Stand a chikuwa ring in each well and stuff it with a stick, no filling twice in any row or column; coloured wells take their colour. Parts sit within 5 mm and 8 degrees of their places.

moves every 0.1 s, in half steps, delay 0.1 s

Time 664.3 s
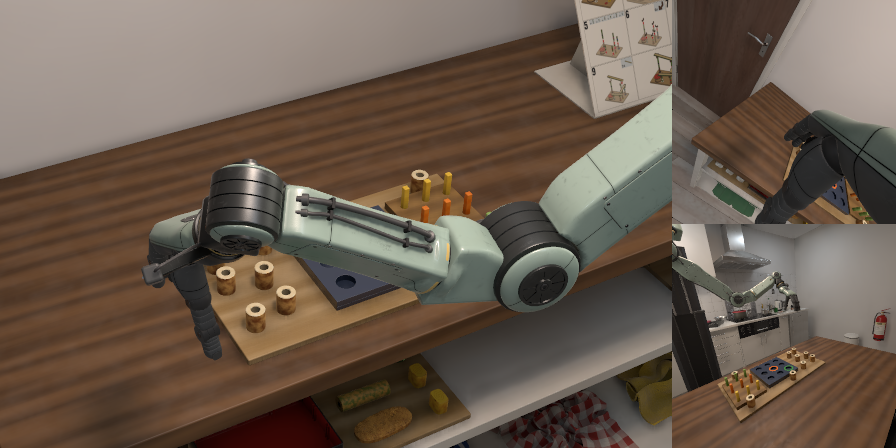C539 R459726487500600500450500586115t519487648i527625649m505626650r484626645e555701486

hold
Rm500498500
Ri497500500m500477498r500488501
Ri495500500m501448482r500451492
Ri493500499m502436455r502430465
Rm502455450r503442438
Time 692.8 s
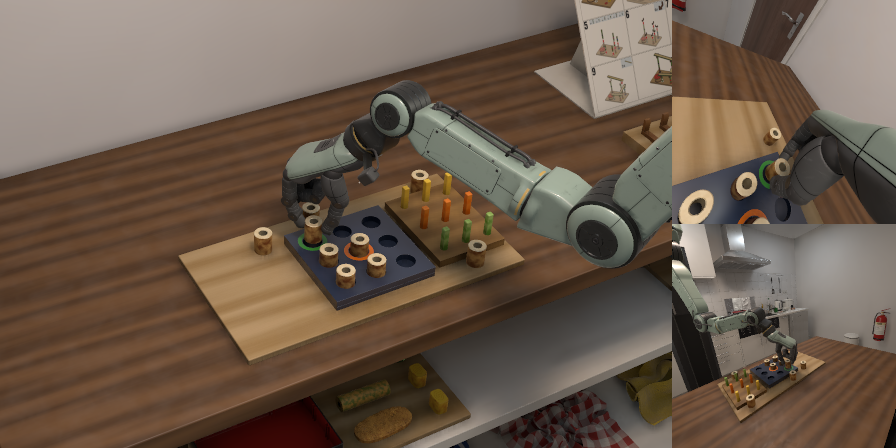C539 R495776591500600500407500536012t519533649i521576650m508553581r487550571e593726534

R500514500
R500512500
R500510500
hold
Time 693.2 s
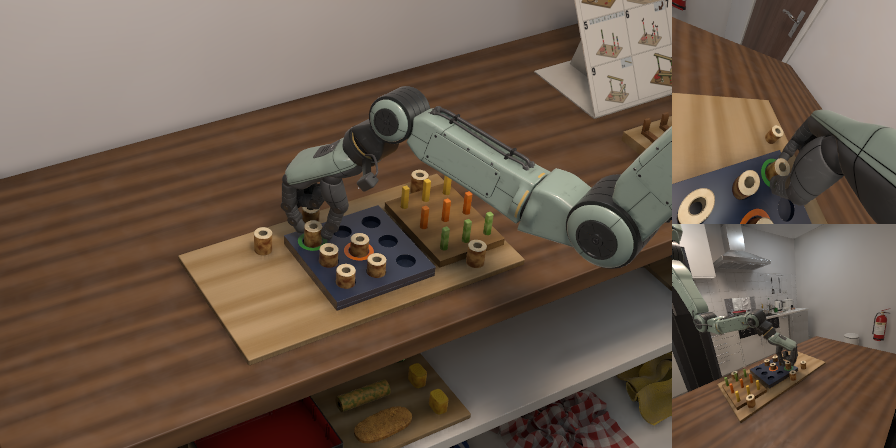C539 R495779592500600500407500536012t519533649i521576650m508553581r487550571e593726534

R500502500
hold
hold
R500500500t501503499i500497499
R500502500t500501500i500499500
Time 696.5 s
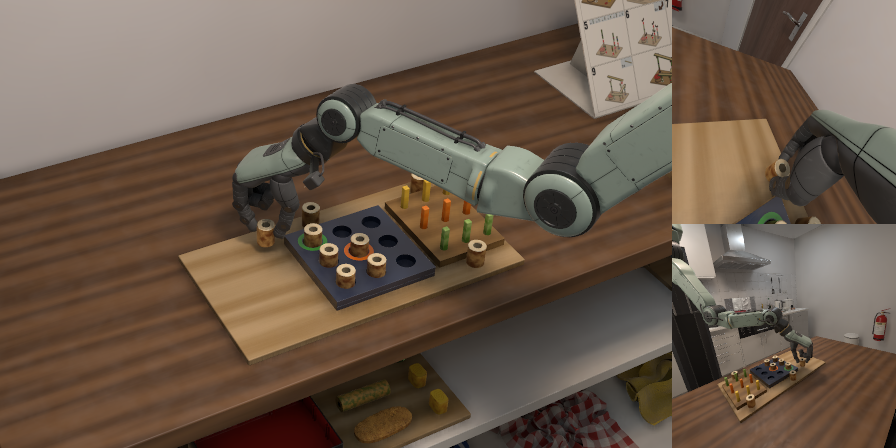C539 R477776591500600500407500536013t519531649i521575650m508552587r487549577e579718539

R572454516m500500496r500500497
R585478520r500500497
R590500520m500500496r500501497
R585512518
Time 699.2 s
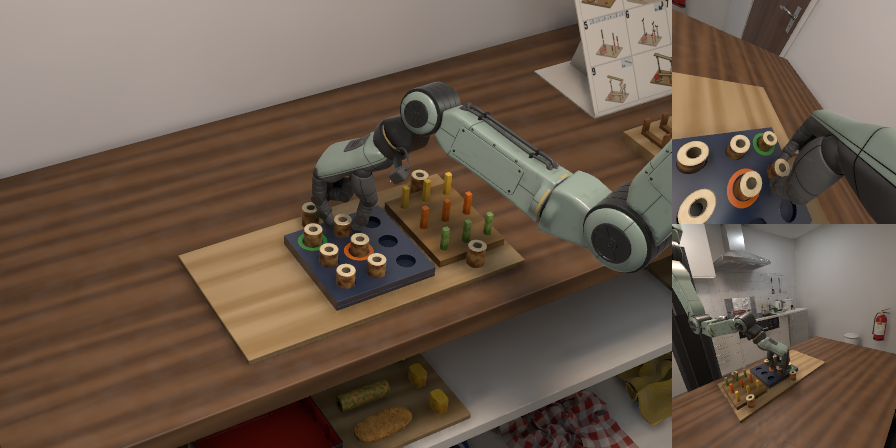C539 R506780598500600500407500536014t519531649i521576651m508553581r487550572e599728534

R500496500t500499500i500501500
R501478502500496500500t500495500i499505500m500500501
R494460506500490500500t500493500i498510500m500499504r500499504
R471460522500486500500t500493500m500500506r500499506
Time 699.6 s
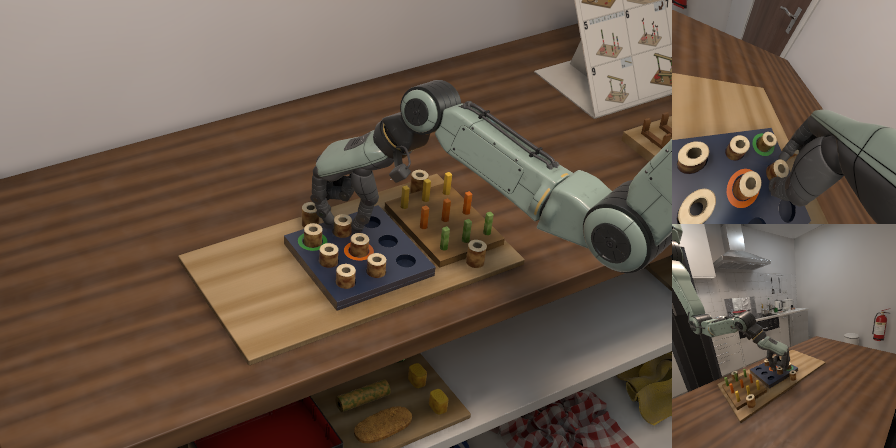C539 R506778598500600500406500535017t519529649i521578651m508553581r487550572e599728534

R449472541500486500500t500497500m500500506
R446494543500486500500t500500499i500502499m500500503r500500503
R455510535500484500500t500501500m500500503r500500502
R476516519
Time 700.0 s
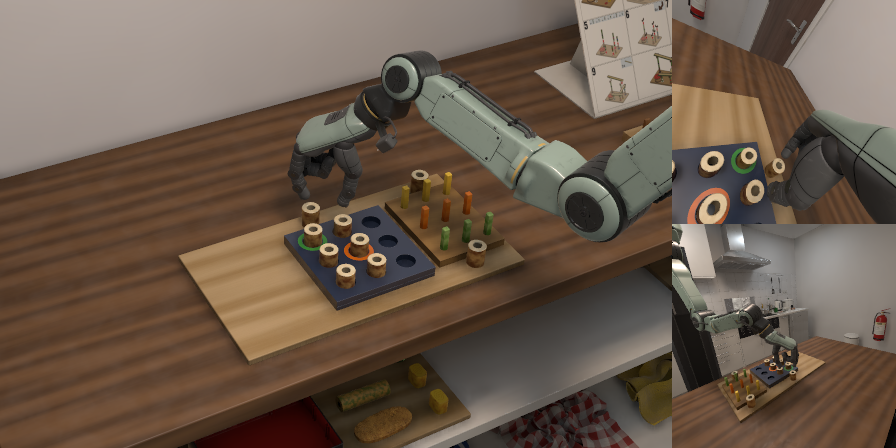C539 R497772605500600500403500524027t519524649i519587650m508552587r487548578e590722544

R492516506500496500500
R500512500
R500504500501500502500
hold
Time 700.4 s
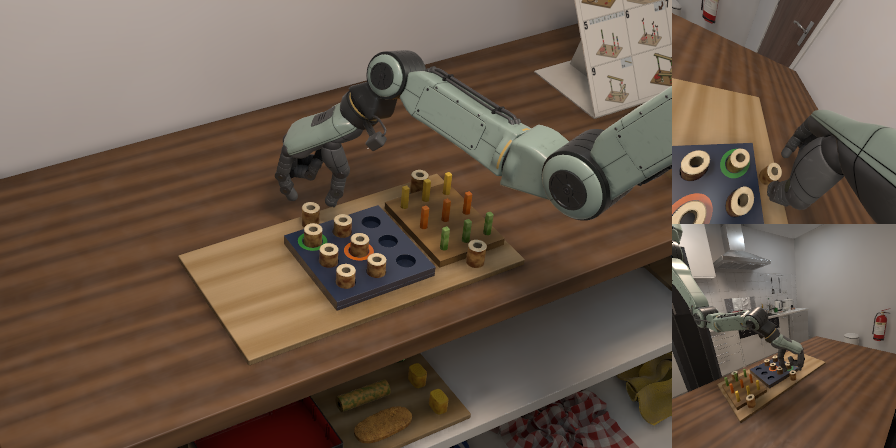C539 R494775608501600500402501519026t519524649i520588650m508552589r487548579e586718548

hold
R500512500t500503500i500499500
R500522500t500506500i500496500
R499526498
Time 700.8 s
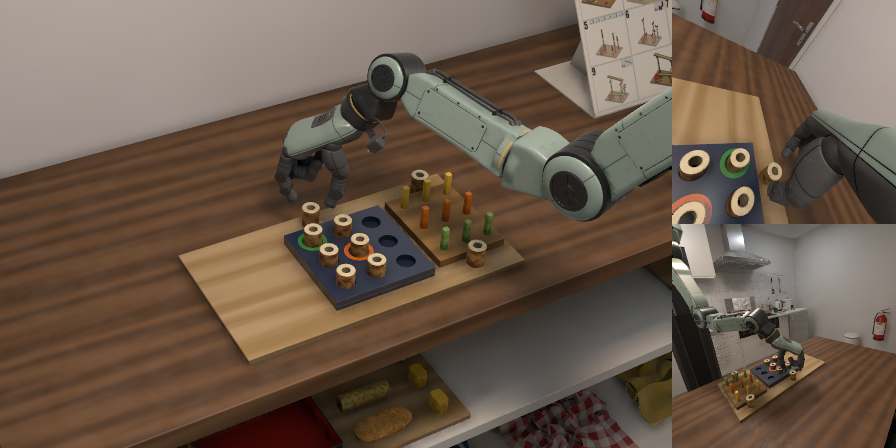C539 R494777608500600500402500519026t519525649i520588650m508552589r487548579e586718547

R499524498t500505500i500496500
R500516500t500505500i500496500
R500508500t500505500i500496500
R500504500t500505500i500496500
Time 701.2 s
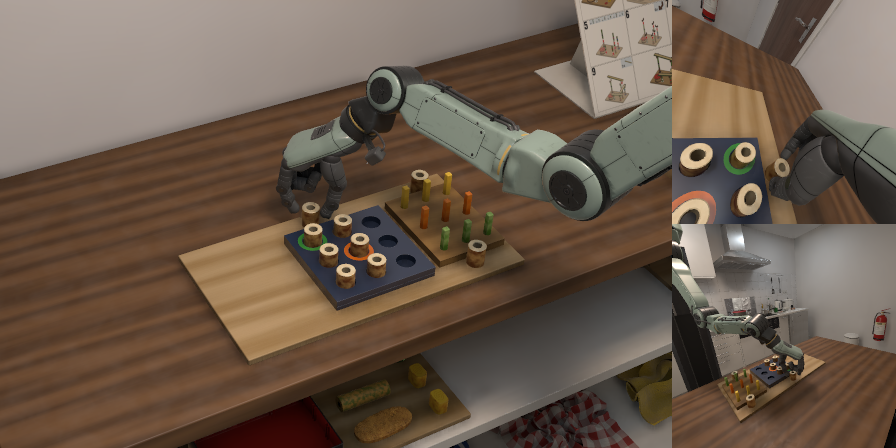C539 R494782608500600500402500519017t519532649i520583650m508552589r487548579e586718548

R500498500t500505500i500496500
R500478500t500500499i500496500
R506456499t500503499i500497499
R531444495t501505499i501496499m500500497r500500497
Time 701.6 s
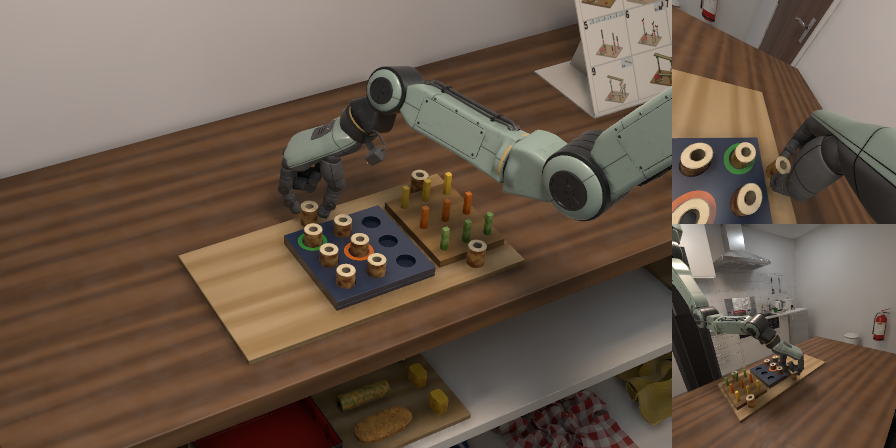C539 R494780608500600500402500519011t519535649i520580650m508552589r487548579e586718547

R559442491m500500496r500500496
R580464489t500505499i500496499
R589492489t500505499i500495499m500500496r500500497
R577516491m500500496r500500497
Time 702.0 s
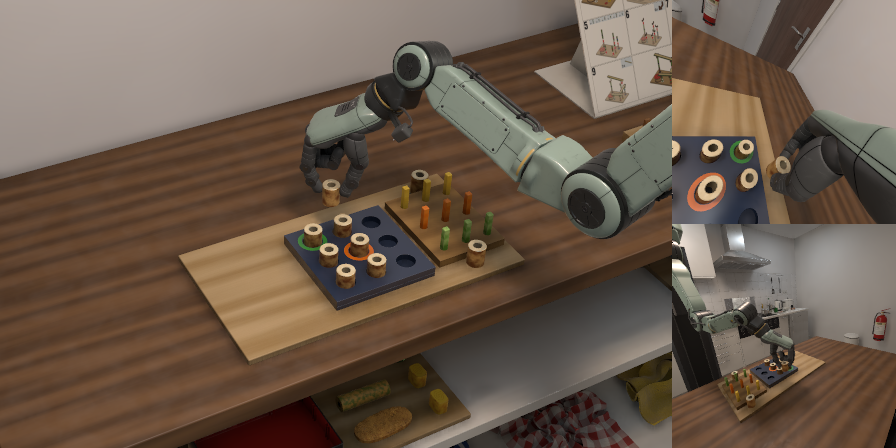C539 R505769606499600501402499519010t520536649i521580650m508552585r487549576e595724543

R555530493r500501497
R532532497m500501497
R512524498
R502514499
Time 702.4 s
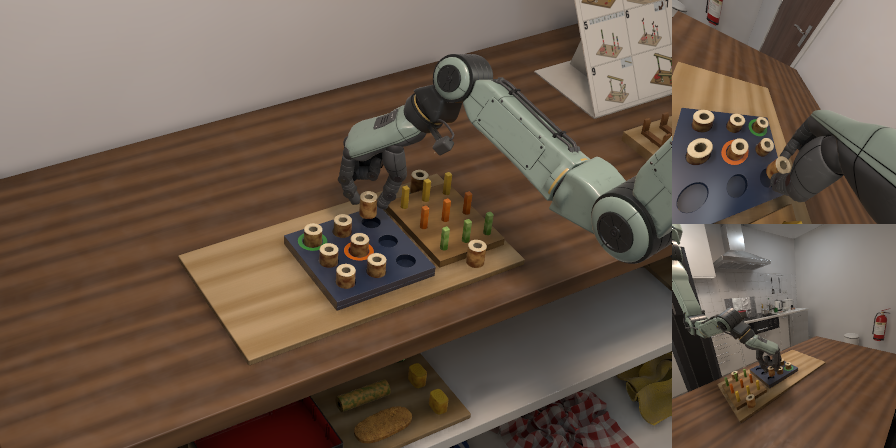C539 R518774605500600500402499519010t520536649i520579650m508552581r487549572e603728538

R500504500
Rr500501499
hold
hold
R503502501
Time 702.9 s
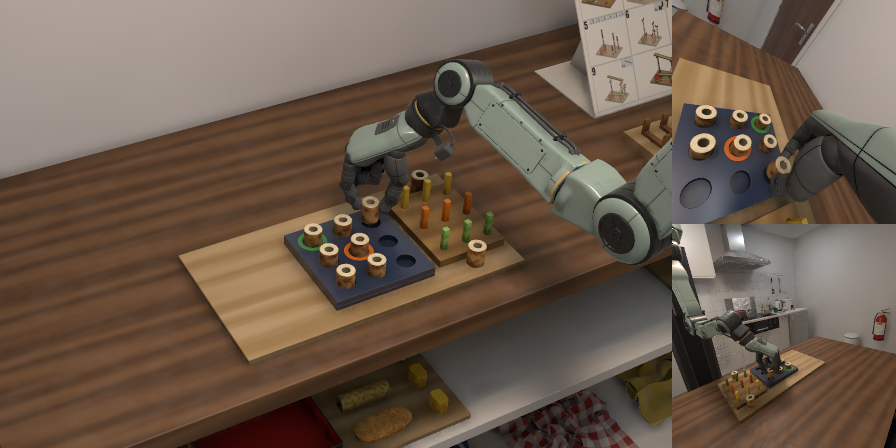C539 R518776604500600500402500519011t520536649i520579650m508553580r487550571e603728538

R504506500
R504510498
R502514499
R502514499
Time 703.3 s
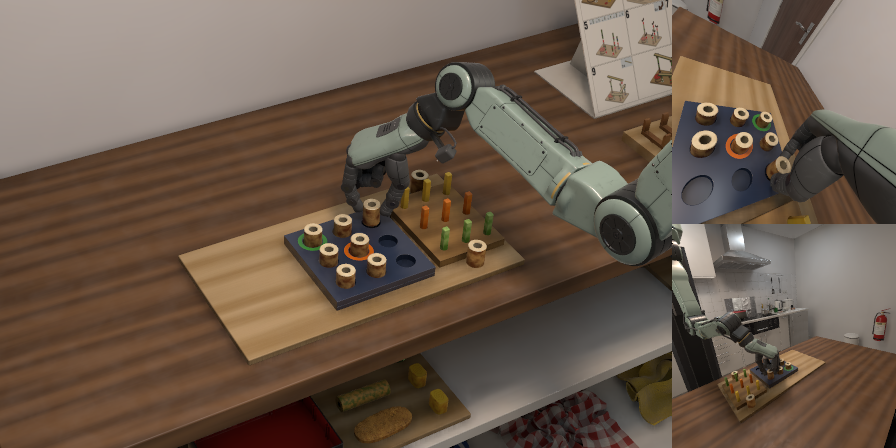C539 R519777604500600500402500519011t520536649i520579650m508553580r487550571e604728537

R500512500
R500506500
hold
hold
R500500500t500503499i500498499
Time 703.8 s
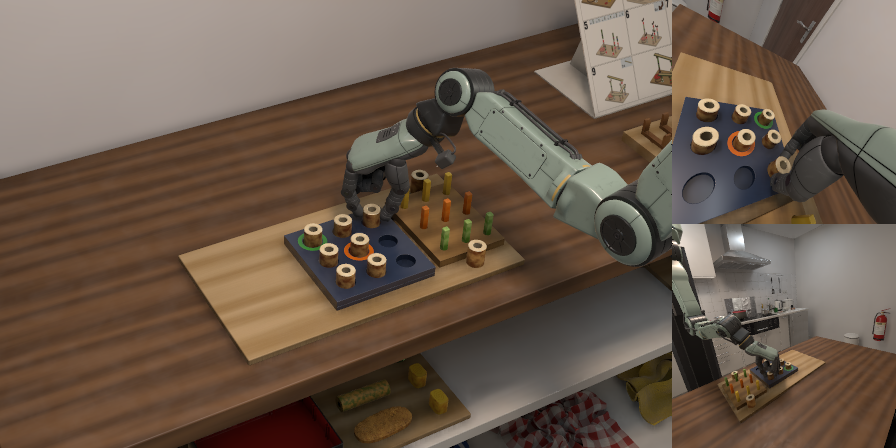C539 R519780604500600500402500519011t520536649i520579650m508553580r487550571e604729537

R500502500t500501500i500499500
Rt500499500i500501500
R500502500
Rt500499500i500501500
R500496500500498500500t500498500i500501500
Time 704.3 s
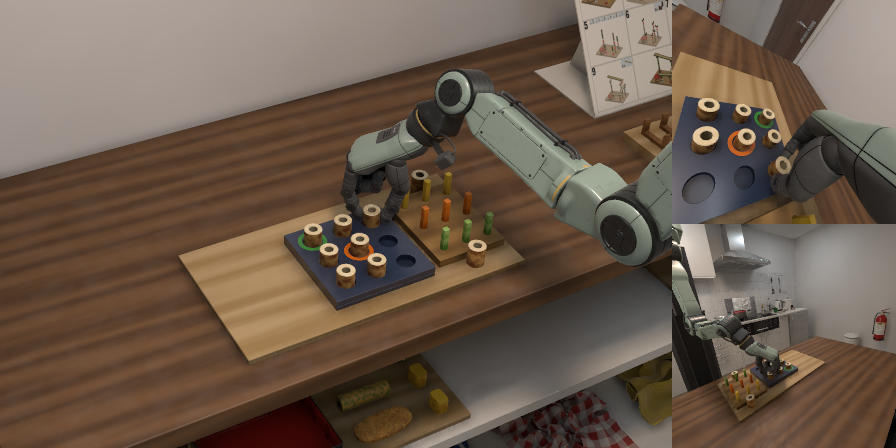C539 R519780604500600500402500519013t519535649i520581650m508553580r487550571e604729537

R501480502500494500500t500495500i499505500m500500501
R506464506500490500500t500490500i499508500m500500503r500499504
R522462529500486500500i499506500m500501504r500499506
R540468554500482500500i500502500m500501504r500499506
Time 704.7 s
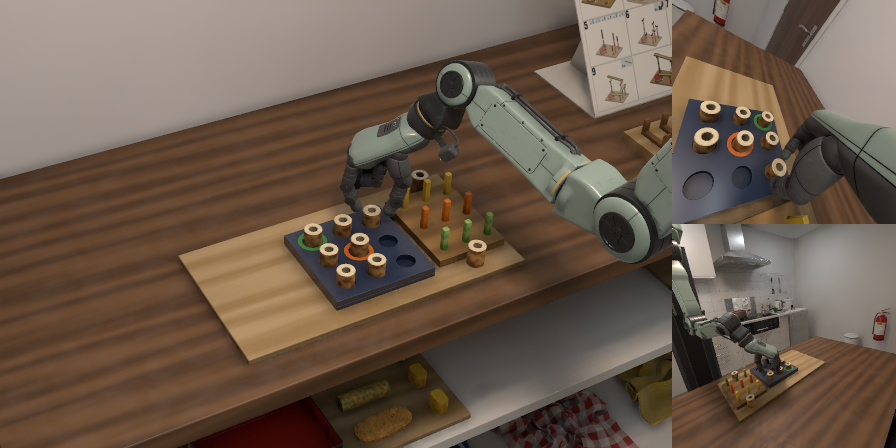C539 R519776605500600500401500515020t519530649i520586650m508553581r487550572e604728538

R550482569497482499500i500499500m500498505r500499504
R553494574497482499500m500498505
R551500570500482500500m500499504r500499502
R547502563502482499500r500500501
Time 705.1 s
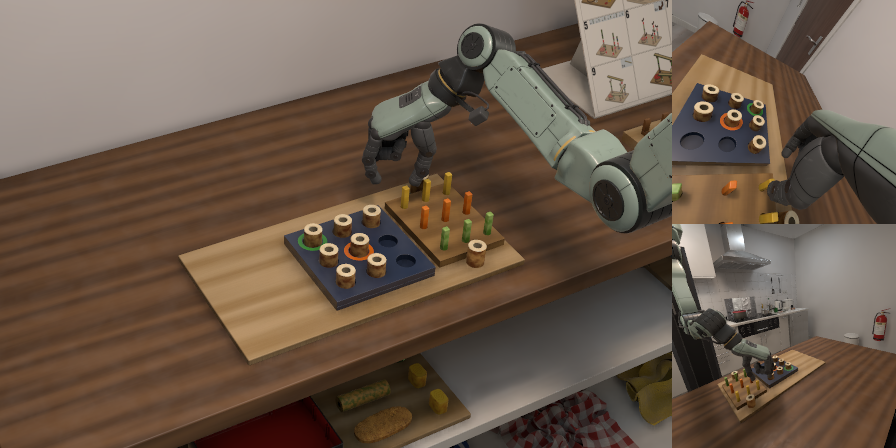C539 R530772619500600499400500501026t519525649i519588650m508552587r487549579e603723550

R539508552502482499500
R531514540500482500500
R519516524500488500500
R508514511
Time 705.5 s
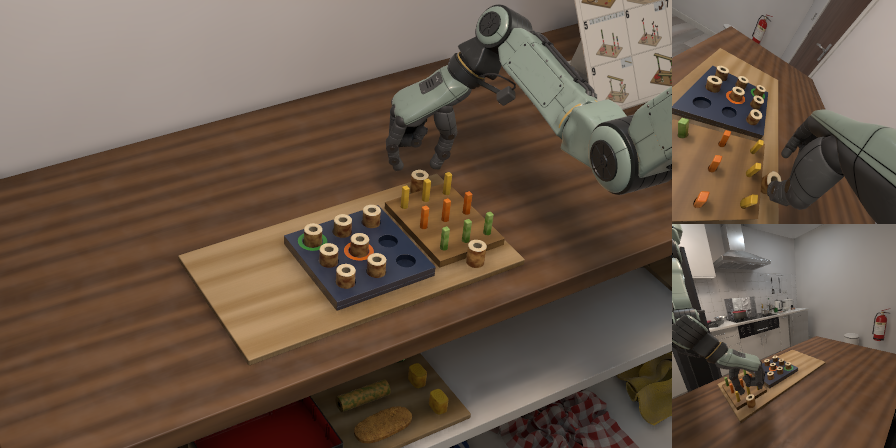C539 R538773631500600500401499487026t519525649i519588650m508552589r487548580e604717562

R502510504
R500502500
hold
hold
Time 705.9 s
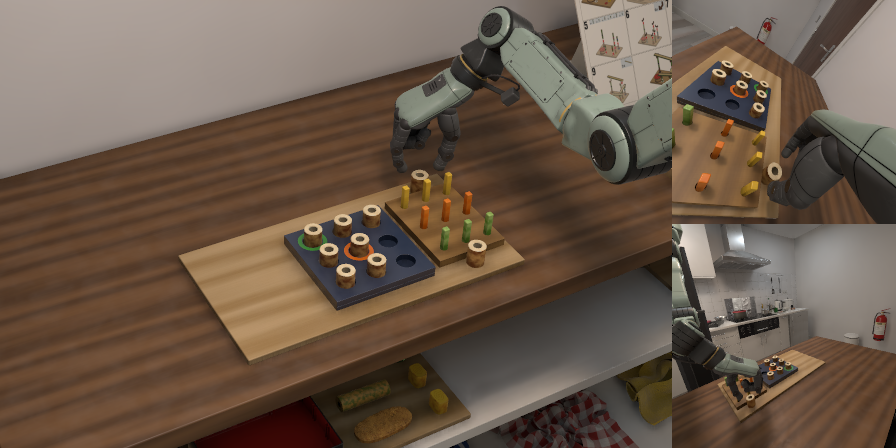C539 R540776632500600500401500485026t519525649i519588650m508552589r487548580e604716563

R500512500t500503500i500498500
R499522498t500506500i500495500
R499526498i500495500
R500524500t500505500i501494500
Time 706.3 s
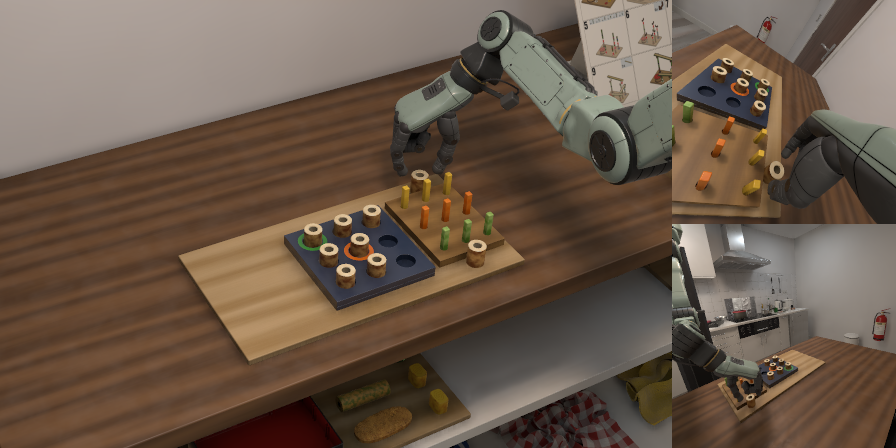C539 R540778632500600500401500485022t519527649i520586650m508552589r487548580e604716563

R500516500t500505500i501494500
R500508500t500505500i501494500
R500504500t500505500i500495500
R500500500t500502499i500498499
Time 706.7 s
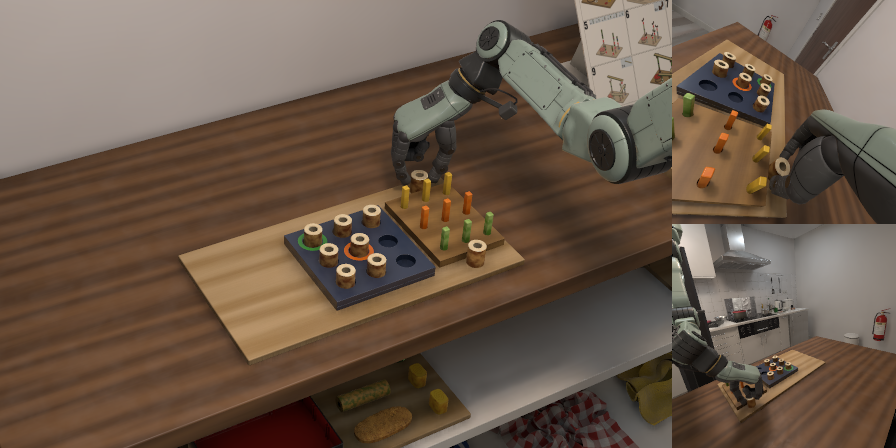C539 R540782632500600500401500485013t520533649i521579650m508552589r487548580e603716564

R500480500500504500500t500505498i500495498m500500498r500500498
R499456498499508498500m500500496r500500496
R494432485500512500500i501495499
R488424465500514500500m500500496r500500496
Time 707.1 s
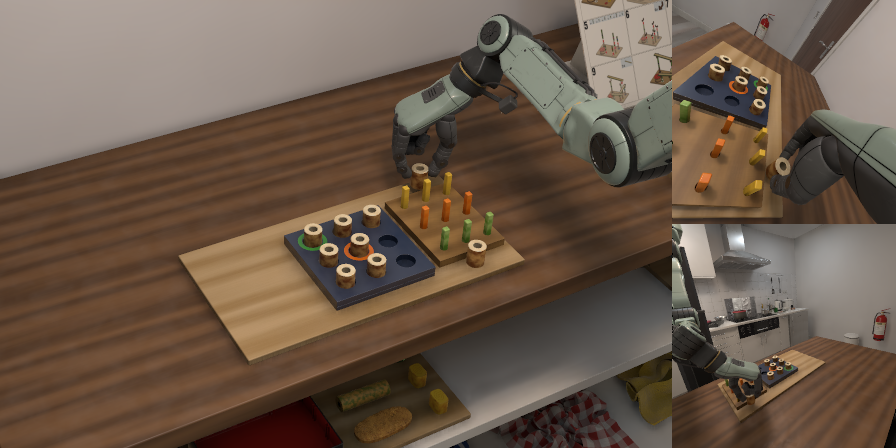C539 R539777632500600500401500488012t519534648i520578650m508552587r487549578e604717562

R479446439500514500500t501505499m500500496r500500497
R467476416499514498500m500500496r500501497
R463494404499516498500
R461500401498516501500
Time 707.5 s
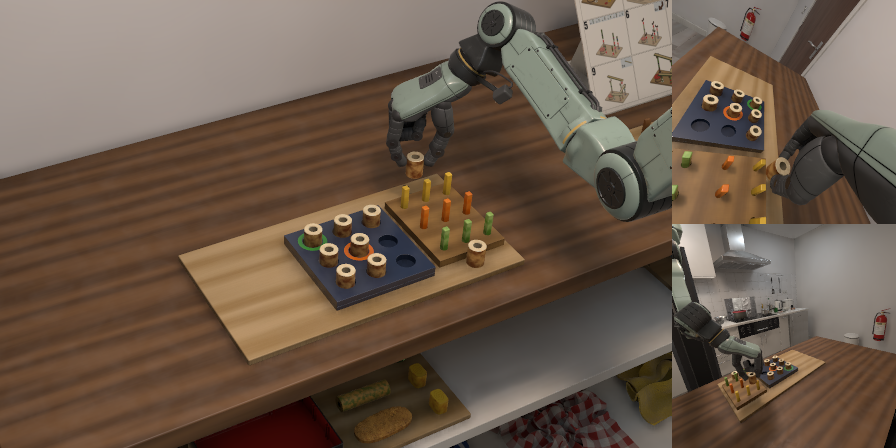C539 R535765620500600500400500499012t519534648i521578650m508552582r487549573e605724550

R464508403498514501500m500501499r500501499
R466514411500514500500
R476530433500514500500
R486546460498514501500
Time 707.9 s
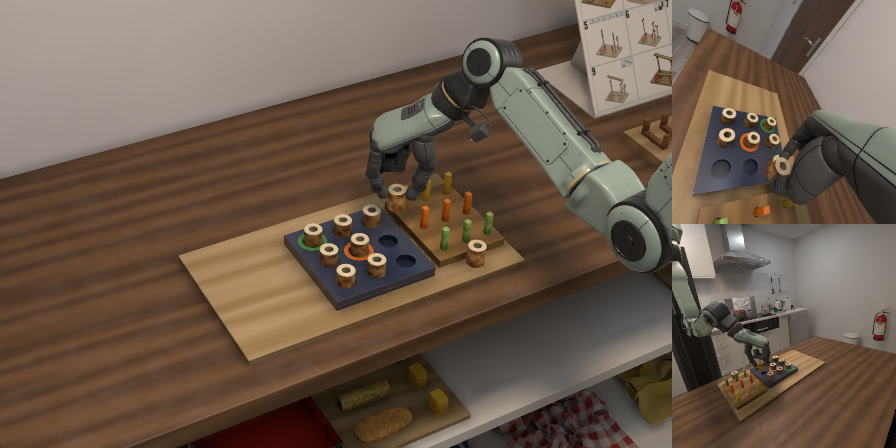C539 R527767598500600501401500511012t519534648i521578650m508553580r487550572e608731534

R492544481498510501500
R499530494
R500514500500502500500
R500504500
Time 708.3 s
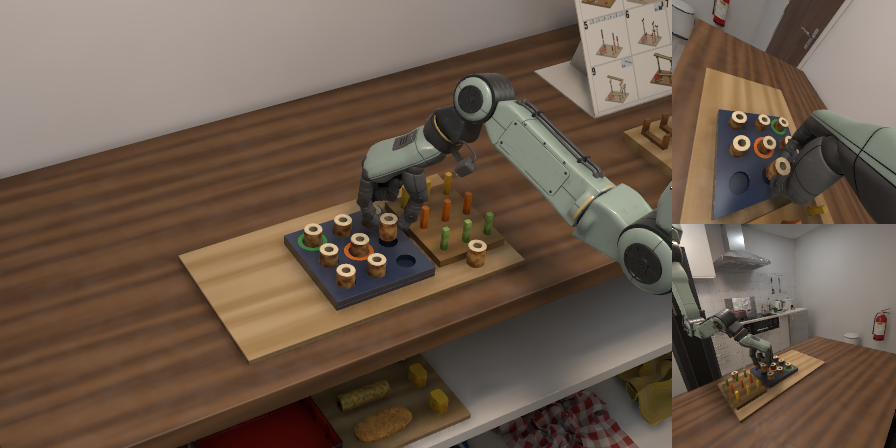C539 R525775593500600500402500519012t519534648i521578650m508553580r487550572e611732528

hold
hold
R503504501
R503506501
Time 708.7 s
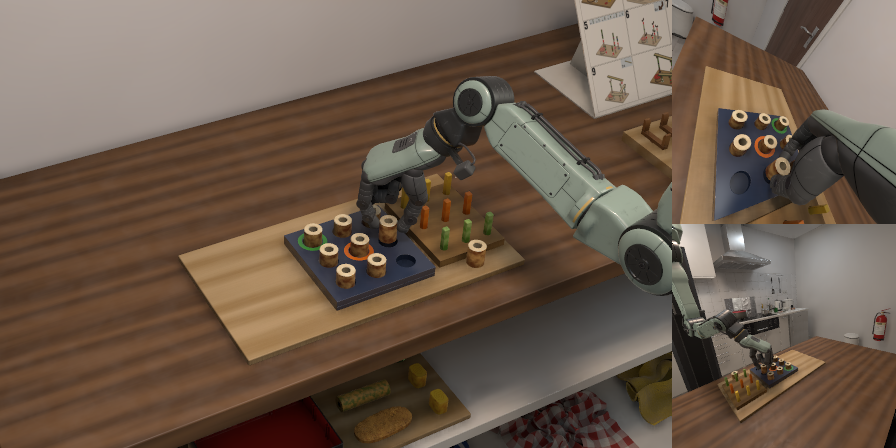C539 R525776593500600500402500519012t519534648i521578650m508553580r487550572e611732528

R500510500
R500512500
R500512500
R500510500
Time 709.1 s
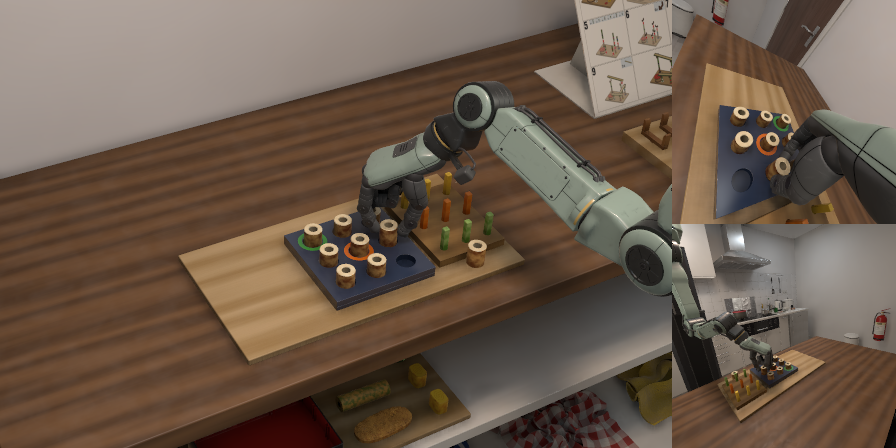C539 R525778593500600500402500519012t519534648i521578650m508553580r487550572e611733527

R502506499
hold
R500500500
hold
Rt501504499i500496499
R500502500t500501500i500499500
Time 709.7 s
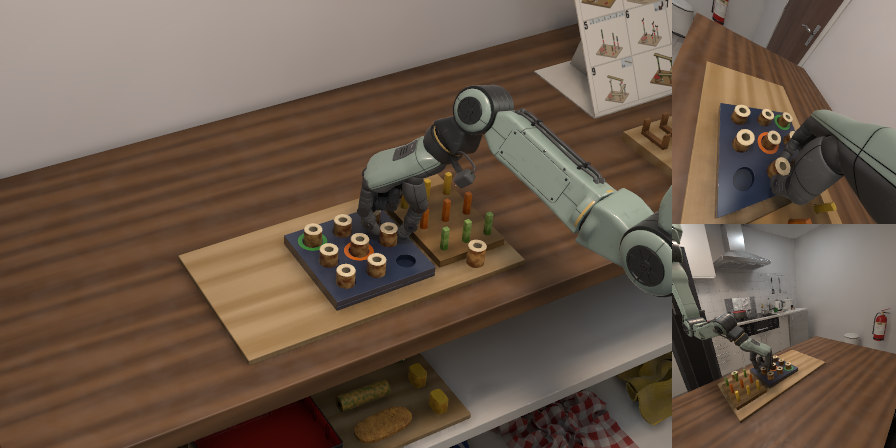C539 R525780593500600500402500519012t519534648i521578650m508553580r487550572e611733527

Rt500499500i500501500
R500502500
Rt500499500i500501500
Rt500499500i500501500
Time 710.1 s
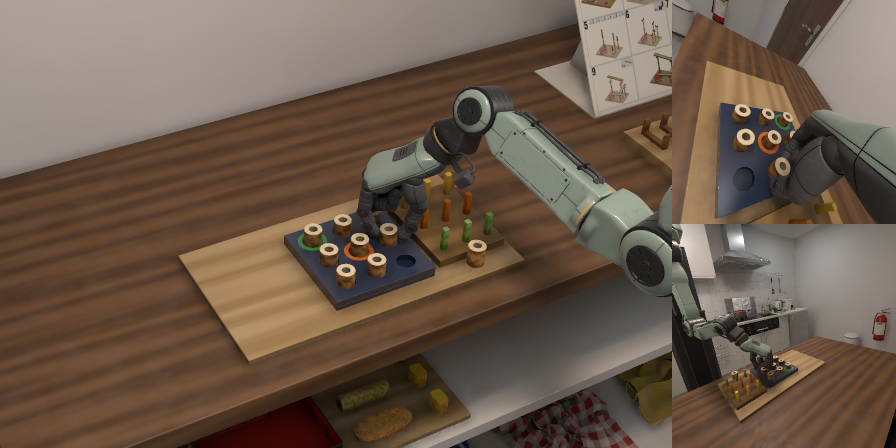C539 R525780593500600500402500519014t519533648i521579650m508553580r487550572e611733527

R500494500t500497500i500503500
R500476500500494500500t500493500i499506500m500500502r500499502
R506460499500488500500i499506500m500499506r500499505
R531456495500484500500m500500507r500499506
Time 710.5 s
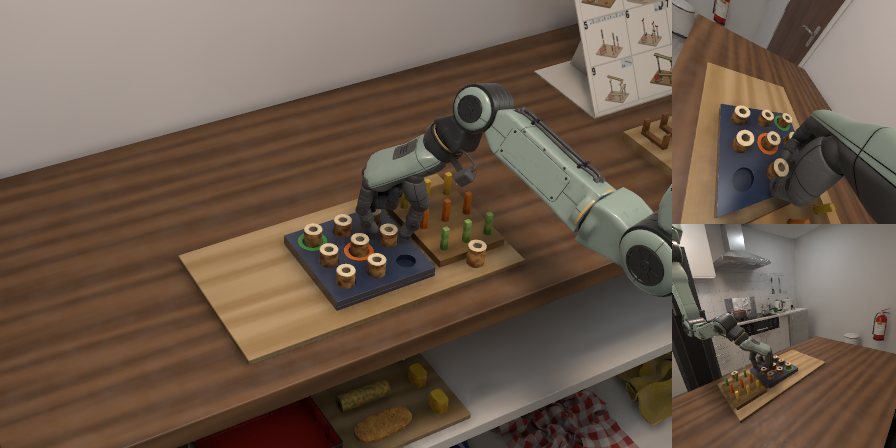C539 R525778593500600500402500517019t519529648i521583650m508553581r487550572e611732528

R561462490500482500500t500498500i499502500m500500506r500499505
R585480484498482501500
R596496481497482499500r500500502
R596500481499482498500m499500501r500500501
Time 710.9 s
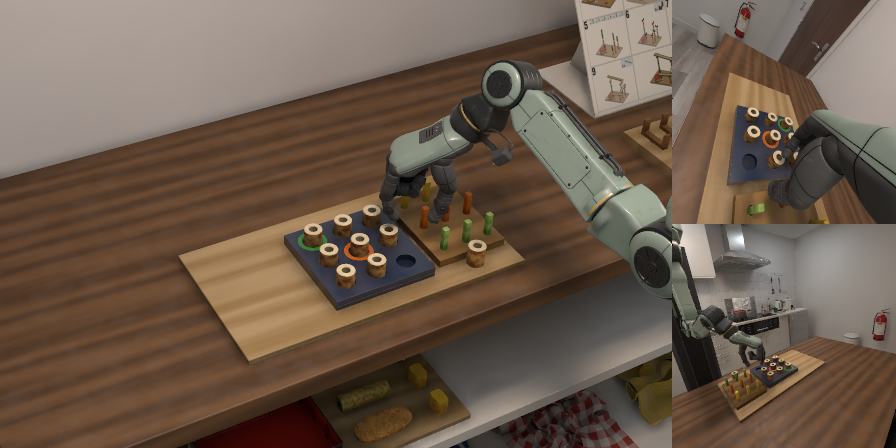C539 R537770591499600501400499505025t519525648i519587650m508553588r487548579e615734526

R591504483499482498500
R572514487499480498500
R551522489499482498500
R527526495499488498500
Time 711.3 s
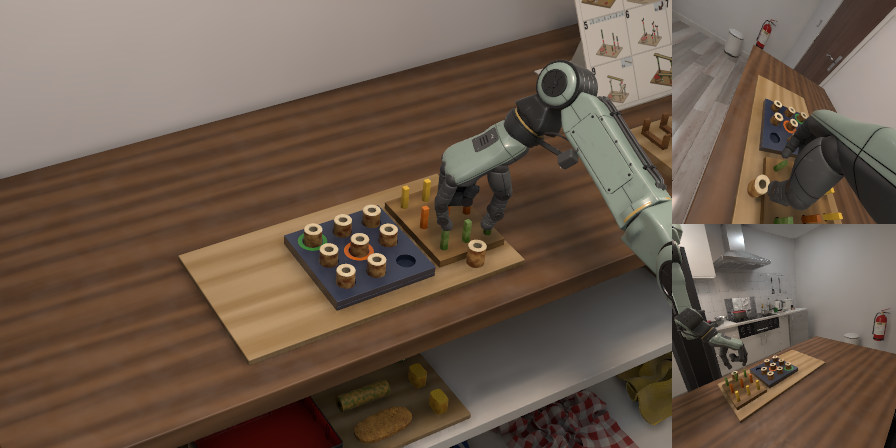C539 R556771587499600501400499490026t519525648i519587650m508552589r487549580e622735520

R508524498
R500514500499498498500
hold
hold
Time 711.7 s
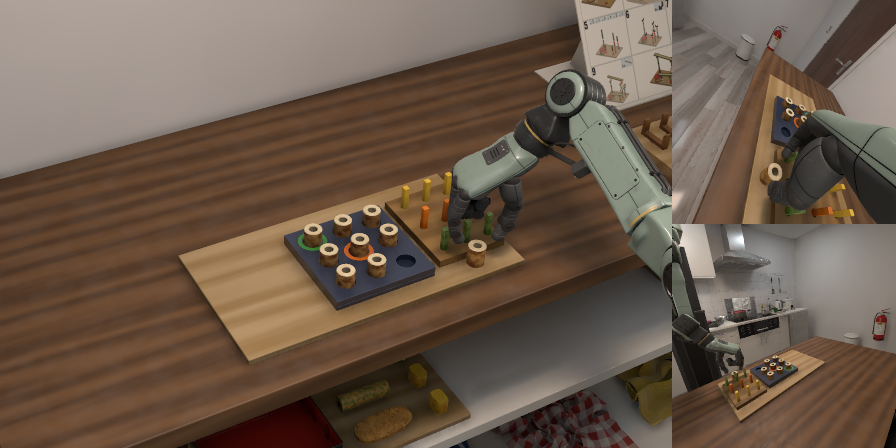C539 R560776586500600500401500484026t519525648i519587650m508552589r487549580e623735519

hold
R500512500t500503500i500496500
R500522500t500505500i500495500
R502526499i501494500
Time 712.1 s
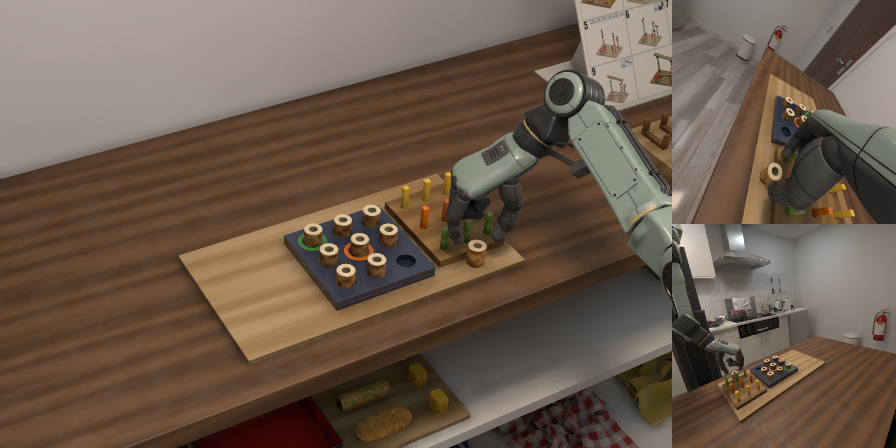C539 R560777586500600500401500484025t519525648i519587650m508552589r487549580e623735519

R502524499t500504500i501494500
R500516500t500503500i501494500
R500508500t500503500i500495500
R500504500t500503500i500495500
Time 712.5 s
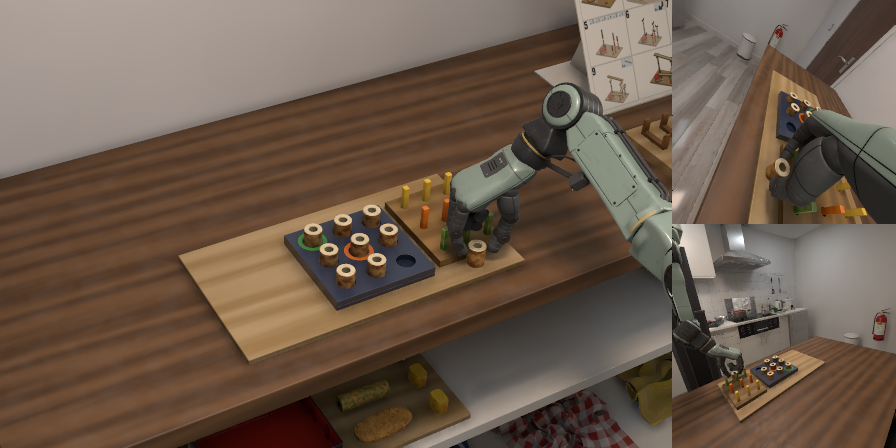C539 R560782586500600500401500484016t519531648i521580650m508552589r487549580e623735518

R498500501500502500500t500504500i500497500
R497482499500510500500t500502500i500496499
R490464498500518500500t501504499i501495498m500500497r500500497
R460462492500524500500t500504499m500500496r500500496
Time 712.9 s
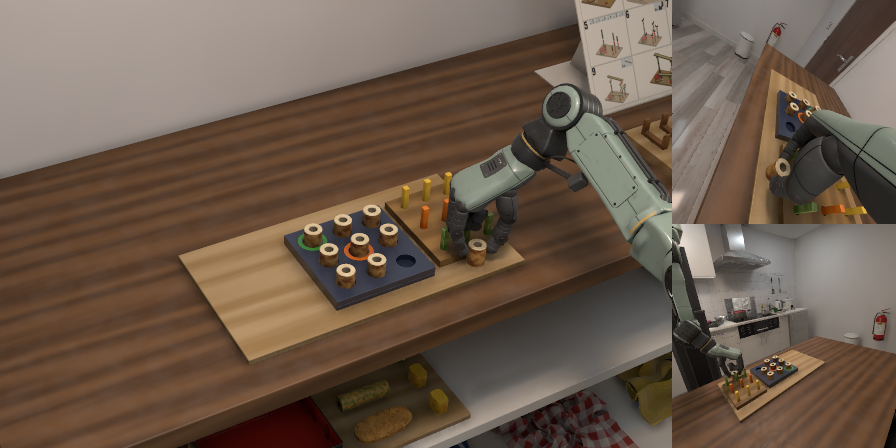C539 R559780586500600500401500488013t519532649i521577651m508552589r487548580e624735517

R429470486500526500500t500507499i501494499
R414484482500528500500m500500496r500500497
R412496483500530500500m500500496r500500497
R424502486501528502500
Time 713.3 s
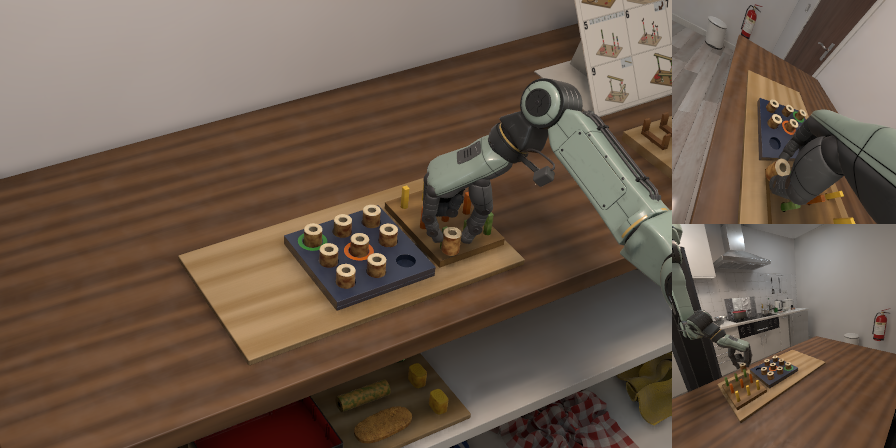C539 R546774584501600500400501508012t519533649i521576650m508553585r487549575e622735516

R440502489501526502500m500500497r500501498
R462506493501518502500
R479510495501510502500
R492508498r500501499
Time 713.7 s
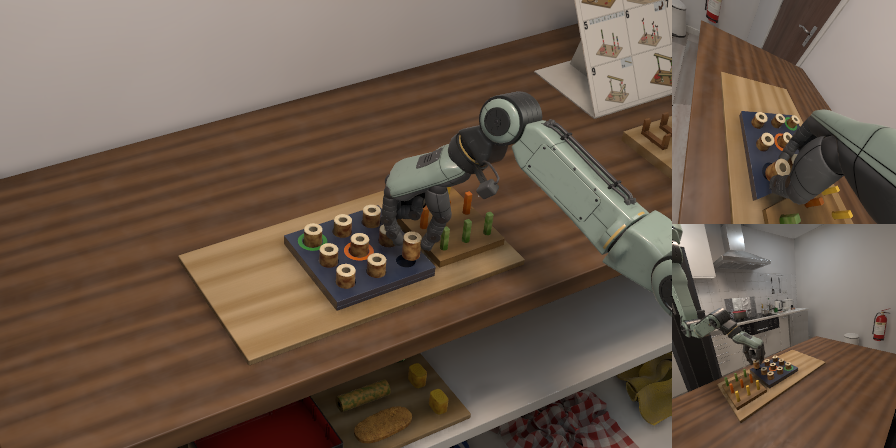C539 R533775581501600500403501526012t519533649i521576650m508553581r487549572e620735516

hold
R500500500
hold
hold
R501502502
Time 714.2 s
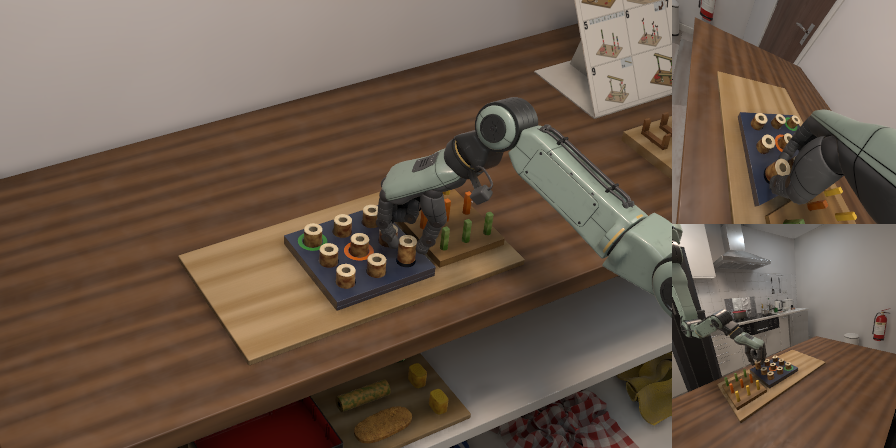C539 R531776581500600500404500528012t519533649i521576650m508553580r487550571e620735516

R501506502
R500510500
R500512500
R500512500
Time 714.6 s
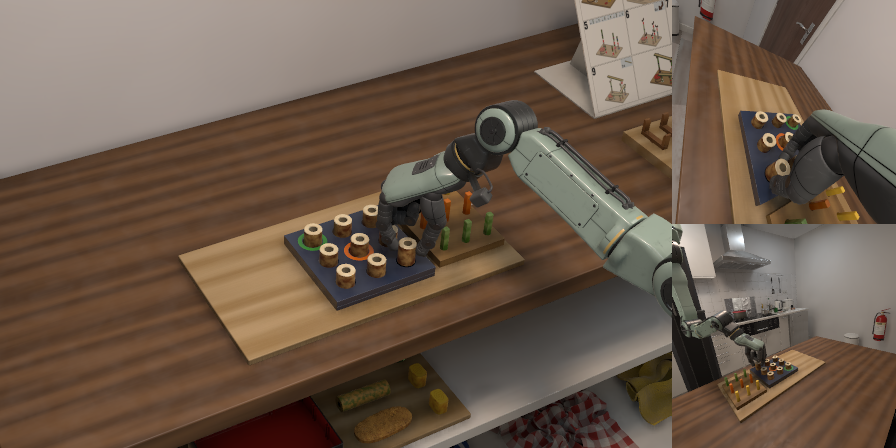C539 R531777581500600500404500528012t519533649i521576650m508553580r487550571e620735516

R500512500
hold
hold
hold
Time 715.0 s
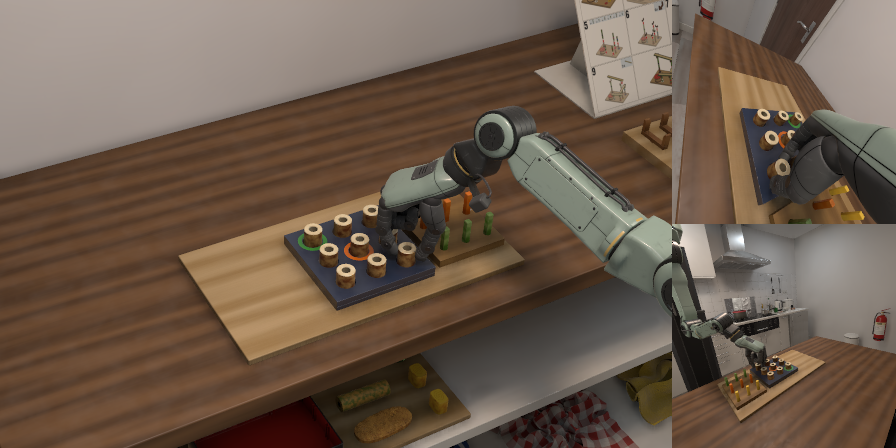C539 R531779581500600500404500528012t519533649i521576650m508553580r487550571e620735516

R500500500t500503499i500497499
R500502500t500501500i500499500
Rt500499500i500501500
R500502500
Rt500499500i500501500
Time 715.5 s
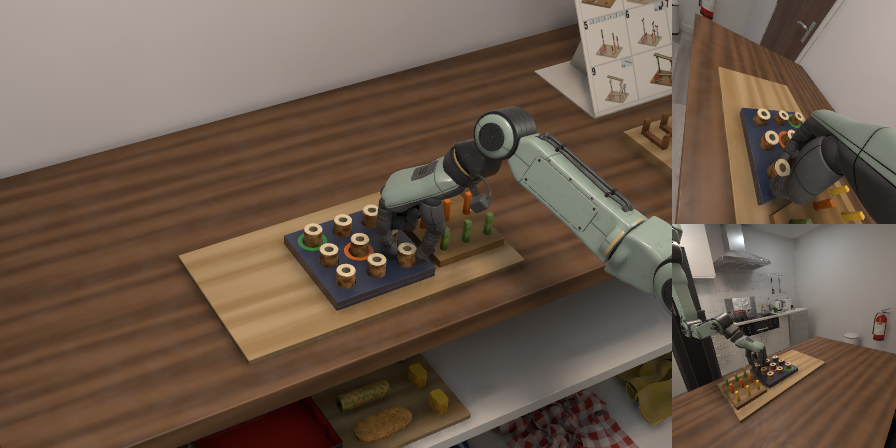C539 R531780581500600500404500528014t519532649i521577651m508553580r487550571e620735516

R500496500500502500500t500499500i500501500
R500484500500510500500t500495500i499505500m500500501
R500470500500520500500i499506500m500500503r500499504
R500452500500528500500t500498500m500501504r500499506
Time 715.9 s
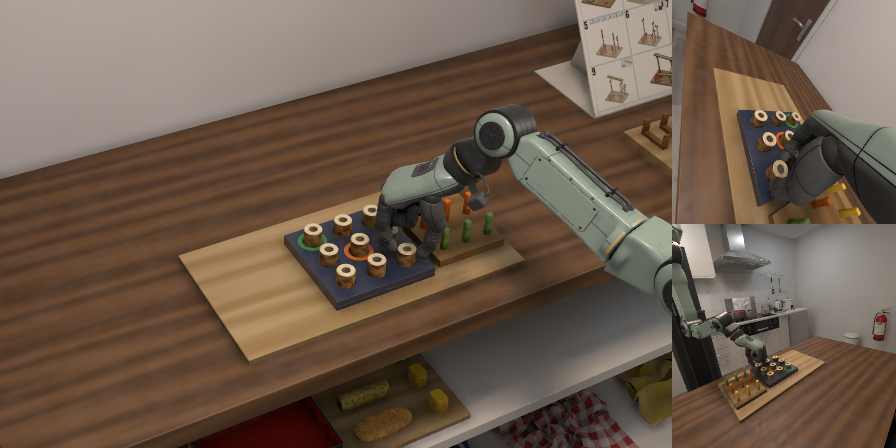C539 R531777581500600500406500533019t519529649i521581651m508553581r487550572e621735515

R503438501500532500500t500501500m500501504r500499506
R515442508500534500500i500500499m500501504r500499504
R532454517500534500500
R549474528500534500500m500500503
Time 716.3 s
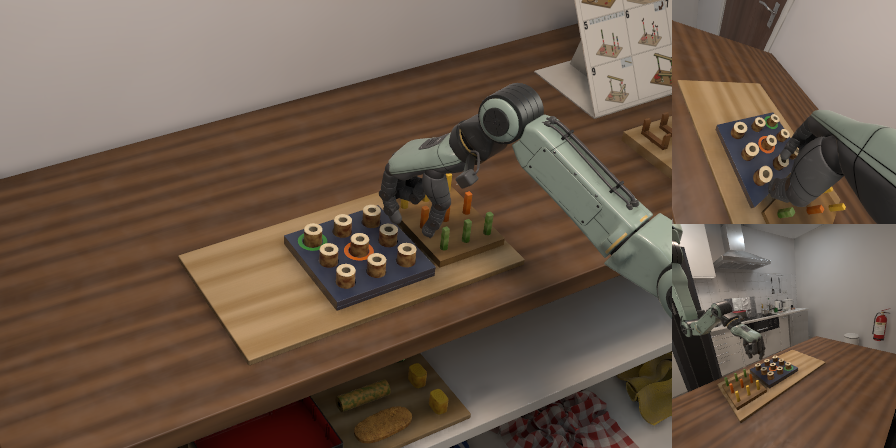C539 R534765582499600500417500556021t519528649i520584650m508554586r487549579e621735514

R560494536499534498500r500500501
R555510532499532498500
R544520524502532499500m500499502
R524528515502534499500
